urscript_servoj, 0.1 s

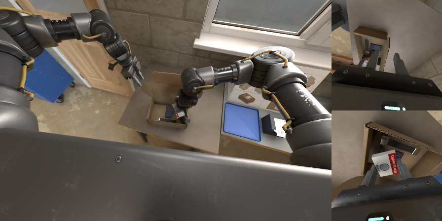R joints 80 6 -108 106 -69 -26 157, 438 -25 113, 18 11 -98, -51 86 0, 53. L joints 92 38 -100 98 -65 9 60, 537 205 230, -1 -31 -95, 100 -2 0, 39. Torso joints 819. Base. Camera 114 9 726, 46 6 -89, 13 -99 0
servoj([1.4044, 0.1103, -1.8909, 1.8515, -1.2057, -0.4457, 2.7344]) # right
rq_move(133) # right
servoj([1.6057, 0.6657, -1.7504, 1.7175, -1.1397, 0.1621, 1.0539]) # left
rq_move(164) # left
set_torso([0.819])
set_base([0.000, 0.000, 0.0000])

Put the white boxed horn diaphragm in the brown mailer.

servoj([1.4035, -0.0491, -1.8828, 1.6586, -1.2096, -0.3905, 2.7755]) # right
rq_move(155) # right
servoj([1.6071, 0.6669, -1.7496, 1.7188, -1.1404, 0.1635, 1.0542]) # left
set_torso([0.818])
set_base([0.000, 0.000, 0.0003])
